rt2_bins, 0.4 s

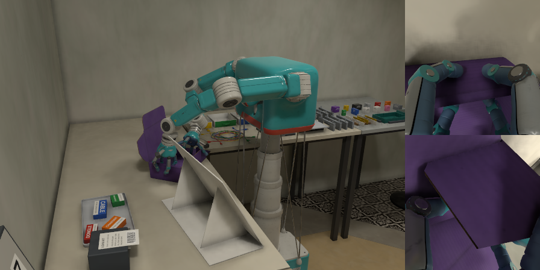R 431 -50 860, 54 64 -55, 35 42 84, 50, tips 0 -32 123, 103 0 101, 0 32 123, -93 0 110. L 570 99 871, 16 -15 -98, 98 11 15, 34, tips 0 24 123, 24 0 123, 0 -23 123, -22 0 123. Base. Camera 837 1508 1538, -28 -90 -34, -95 31 -1

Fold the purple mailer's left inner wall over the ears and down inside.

0 130 130 128 128 128 128 187 128 133 128 128 128 128 128 122 128 128 128 128 128 127 125 128 128 128 159 128 129 129 129 128 129 128 126 128 131 128 128 128 128 128
